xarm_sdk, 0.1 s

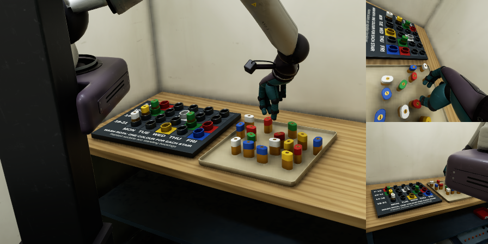R 436 -392 106, 0 0 -100, 90 43 1, 29, tips 15 25 124, 24 69 126, 7 69 125, -10 40 66, -22 39 60. Camera -842 -457 629, 90 22 -39, 20 -98 -9
arm.set_servo_cartesian([436.4, -392.0, 105.7, 179.7, -0.1, 115.2])
arm.set_gripper_position(253)
arm.move_thumb(14.7, 25.1, 124.4)
arm.move_index(23.8, 68.7, 125.7)
arm.move_middle(6.6, 68.8, 125.1)
arm.move_ring(-10.3, 40.5, 65.7)
arm.move_little(-21.8, 38.7, 59.8)

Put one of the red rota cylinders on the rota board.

arm.set_servo_cartesian([422.8, -415.6, 88.8, 179.8, -0.1, 113.7])
arm.set_gripper_position(256)
arm.move_thumb(14.8, 25.3, 124.7)
arm.move_index(23.8, 68.5, 125.7)
arm.move_middle(6.6, 69.3, 125.2)
arm.move_ring(-10.4, 40.5, 65.6)
arm.move_little(-21.5, 38.6, 59.8)
